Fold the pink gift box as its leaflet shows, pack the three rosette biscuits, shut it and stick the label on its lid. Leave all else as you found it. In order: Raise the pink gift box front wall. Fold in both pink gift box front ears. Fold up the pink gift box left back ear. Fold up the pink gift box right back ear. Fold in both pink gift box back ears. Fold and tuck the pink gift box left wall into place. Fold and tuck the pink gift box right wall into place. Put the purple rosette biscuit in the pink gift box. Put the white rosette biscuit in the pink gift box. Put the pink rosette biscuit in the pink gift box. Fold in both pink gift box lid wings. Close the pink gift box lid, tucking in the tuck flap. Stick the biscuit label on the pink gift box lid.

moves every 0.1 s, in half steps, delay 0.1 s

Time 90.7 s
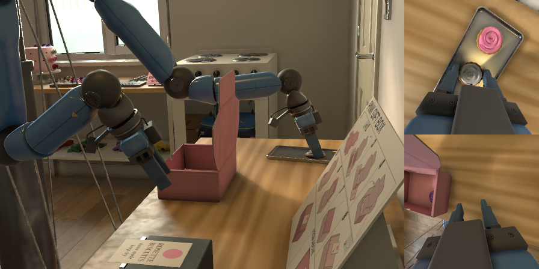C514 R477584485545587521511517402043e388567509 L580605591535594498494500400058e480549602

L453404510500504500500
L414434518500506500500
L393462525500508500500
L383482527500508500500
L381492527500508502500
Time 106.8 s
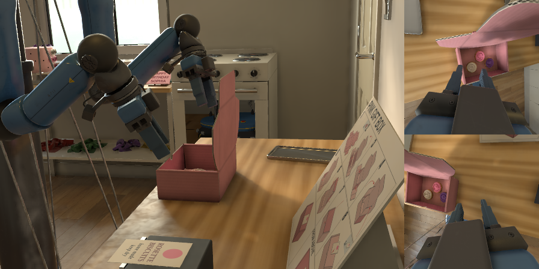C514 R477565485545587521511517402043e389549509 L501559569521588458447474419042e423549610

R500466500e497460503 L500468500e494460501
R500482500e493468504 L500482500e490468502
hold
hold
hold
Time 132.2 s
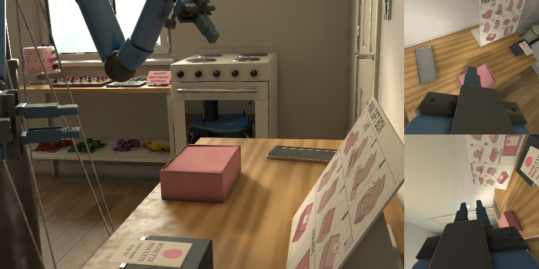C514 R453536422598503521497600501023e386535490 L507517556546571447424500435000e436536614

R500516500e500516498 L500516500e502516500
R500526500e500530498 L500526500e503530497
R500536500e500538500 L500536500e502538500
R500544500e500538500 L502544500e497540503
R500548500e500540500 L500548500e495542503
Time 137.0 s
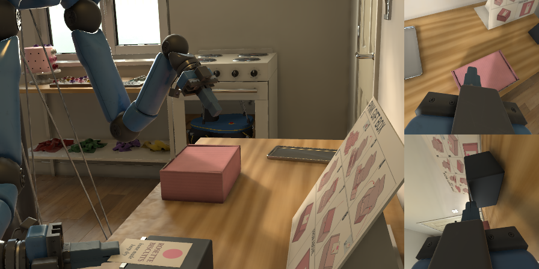C514 R464589419598503521497600500000e391580485 L507564556546571446424500435000e436584614

R479484507 L501500494
R468444511 L499498494500500502500
R471412518 L499498494
R501428545 L499498494502500500500
R535462570 L501500496
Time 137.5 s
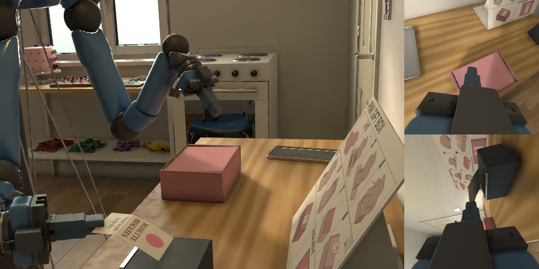C514 R459575425598504521496600501000e388583491 L507564554546571447424500435000e437583612

R555486584502500500500 L503500495
R558496592 L503500495500500502500
R557498594500500500500 L501500494
R551496593 L499500494
R546496592500500500500 L499500494
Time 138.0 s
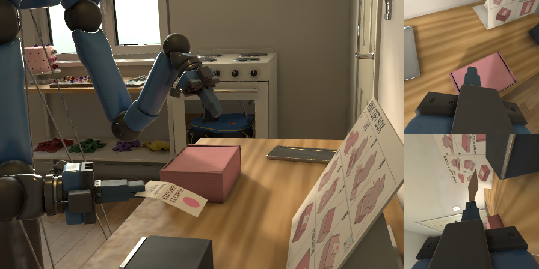C514 R475572450598505520495600501000e388588510 L508564553545572447424500435000e437583611

R543498595 L501500494
R539498596 L501500494502500502500
R533498599500500500500 L501498494
R526498603 L501498494
R521498606500500500500 L499500494
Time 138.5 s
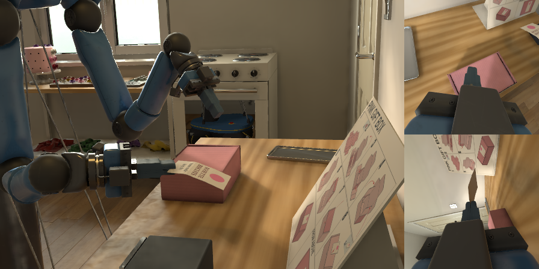C514 R485572478598505520495600501000e381590527 L508564551545573448424500434000e438582610

R514496605 L499500494
R508496605500500502500 L501500496500502502500
R504498604 L501500494
R500498604 L501500494502500500500
R496498607502500500500 L501500494
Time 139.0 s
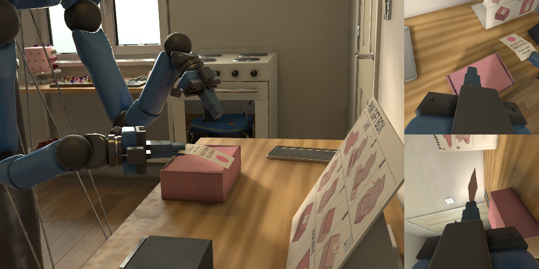C514 R487571507598506519493600501000e364588537 L508564549544574449424500435000e439582609

R492498608 L501498494
R490498604500500502500 L501498494500500502500
R488502599 L501500494
R489518582500500500500
R491530563 L500500498
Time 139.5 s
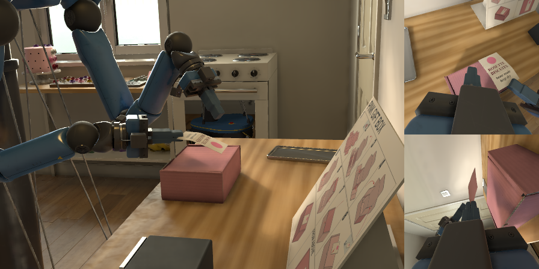C514 R484573534598507518493600502000e348584528 L508564548544574449424500435000e440581608

R495522536 L500500498
R499508513
hold
hold
R500514500 L496522482507500505500
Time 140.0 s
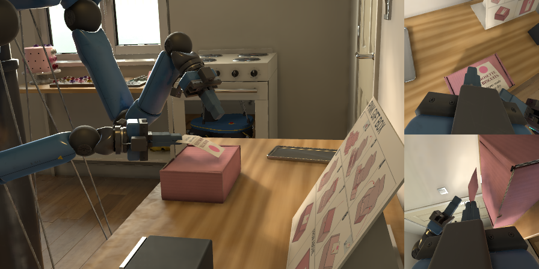C514 R484576539598507518493600502000e347583524 L508564547544574449424500435000e440581608

R498526500500500502500 L490544463512500510500
R496532499501500506500 L488552455515500511500
R496532499501500506500 L488552455515500511500
R496530501501500504500 L489550457513500512500
R497528503501500504500 L490550461513500512500
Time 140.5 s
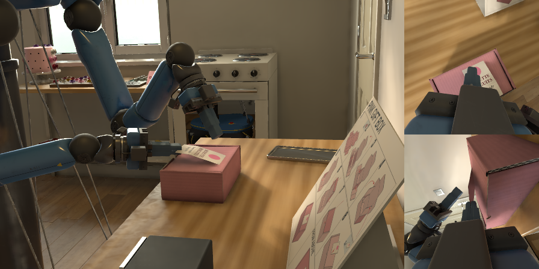C514 R483584539598510518489599503000e346582524 L506578536535584459424500435000e439579602

R498518500 L493540477
R500506500 L499530494502500502500
L500528500
L500526500
L500514500
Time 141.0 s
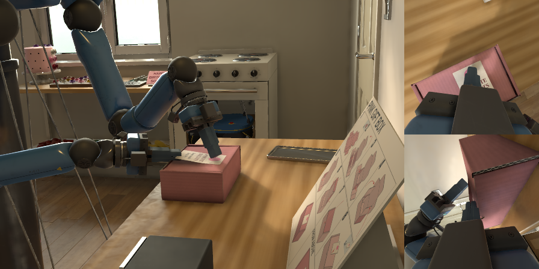C514 R483586539598511518488599503000e345582524 L505587533533587462424500435000e437580602

hold
hold
R500498500500500500512
R500494500
hold
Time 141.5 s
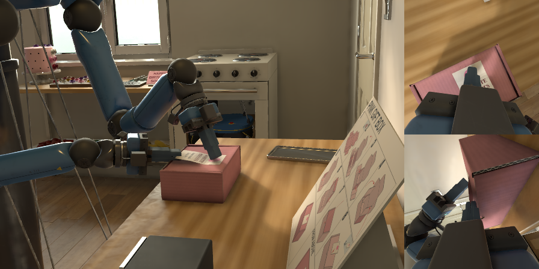C514 R483585539598511518488599503007e345582524 L505587533533586462424500435000e437580602

R500500500
hold
R498504498
R483502497
R466502495
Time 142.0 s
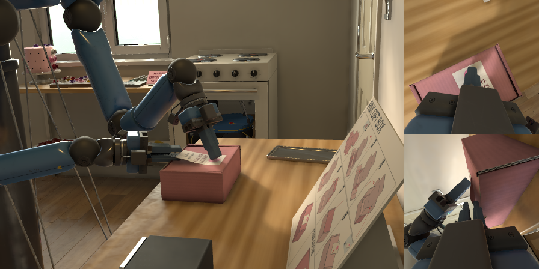C514 R482585539598511518489599503011e344582524 L505587533533586462424500435000e437580602

R459500492
R463490489 L500506502
R478466482 L493496504
R492442471500500500507 L483488506
R505442456 L467488509
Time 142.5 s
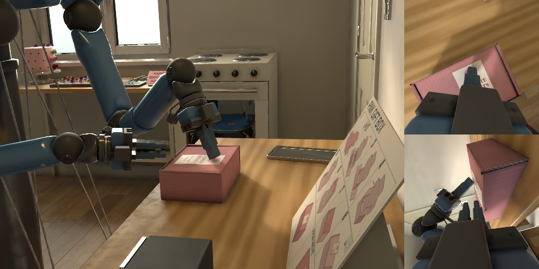C514 R474578534598511518488599503012e337578529 L503586533533587462424500435000e437580602

R515452444500500500516 L455498512
R525468435 L467510509
R532484430500500500521 L488518503
R534490427 L498514500
R534490427500500500510
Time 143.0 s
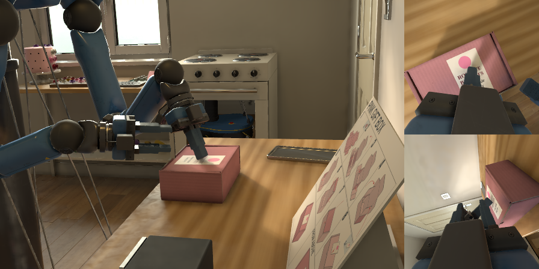C514 R480570516598511519488599503037e354585540 L496588535533586462424501435000e432583605

R534492427 L492496502
R531492432 L482486504
R518494459 L465486509
R505498487 L452498514
L465512509
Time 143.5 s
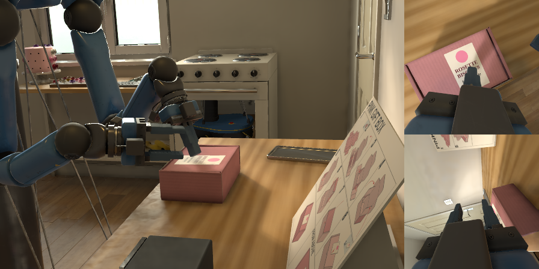C514 R487568503598511519488599503047e368588536 L489586537533587462424501435000e428584607

L486518503
L498514500
R502500500
hold
hold
L508468519493500495510
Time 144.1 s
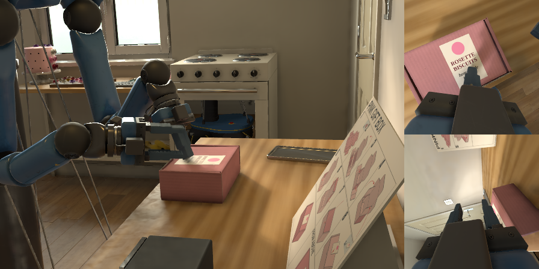C514 R487568503598511519488599503047e368588536 L487588538533586462424501435000e427585608

L517432541485500489518
L528430564485500487500
L539450580487500488532
L545462587488500490500
L547466588490500492534
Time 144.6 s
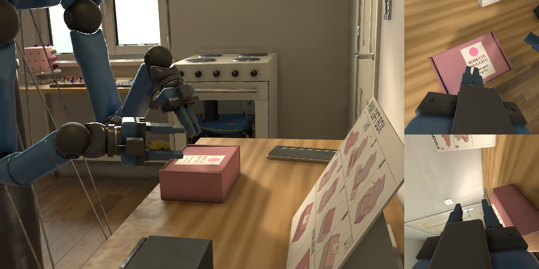C514 R487568503598511519488599503047e368588536 L496573556541577451424500435028e428587616

L548468590490500492500
L542470583490500490500
L525482550
L508494517
hold
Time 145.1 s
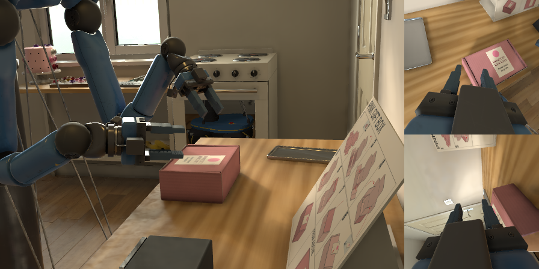C514 R487568503598511519488599503047e368588536 L504567573546571446424500435047e430587622

hold
L500500498
hold
hold
hold
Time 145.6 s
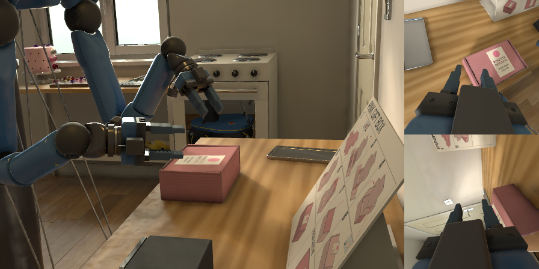C514 R487568503598511519488599503047e368588536 L504567572546571446424500435047e430587622

hold
hold
hold
hold
hold
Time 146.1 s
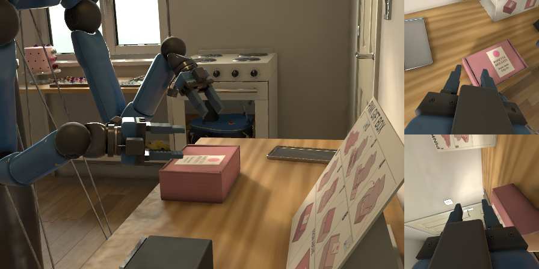C514 R487568503598511519488599503047e368588536 L504567572546571447424500435047e430587622

hold
hold
hold
hold
hold
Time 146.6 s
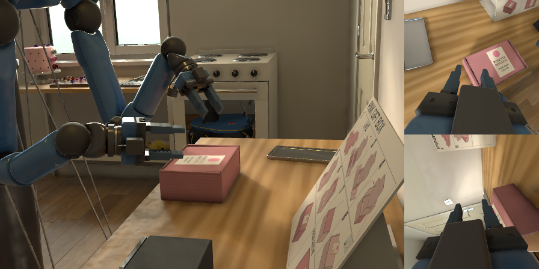C514 R487568503598511519488599503047e368588536 L504567572546571447424500435047e430587622

done
